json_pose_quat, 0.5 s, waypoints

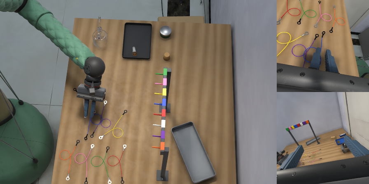R 570 -49 348, 58 81 -7, 81 -58 -11, 110. L 404 427 50, 52 -50 -70, -69 -72 0, 14. Camera 1113 250 1781, -36 21 -91, 53 85 -1
{"right": {"position": [0.570, -0.049, 0.348], "rotation": [0.345, -0.668, -0.302, -0.587], "gripper": 0.110}, "left": {"position": [0.404, 0.427, 0.050], "rotation": [0.147, 0.854, -0.343, 0.361], "gripper": 0.014}}

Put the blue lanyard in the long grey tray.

{"right": {"rotation": [0.345, -0.667, -0.301, -0.588]}, "left": {"position": [0.412, 0.425, 0.020], "rotation": [0.156, 0.847, -0.361, 0.357]}}
